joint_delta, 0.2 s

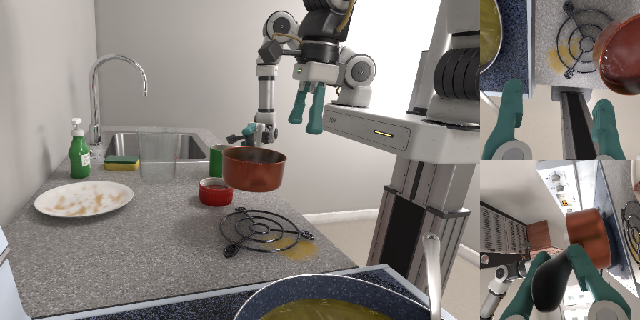R joints 16 61 2 124 -67 -95 86, 435 -89 1069, 62 78 8, 2 8 -100, 16. L joints 4 16 0 112 2 50 -15, 446 201 1161, 5 -3 -100, -17 -99 2, 72. Torso joints 818. Camera 700 617 1221, -32 -91 -27, -95 31 8

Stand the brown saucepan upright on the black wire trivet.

R479595522431509496474485 L500499500501500500500500
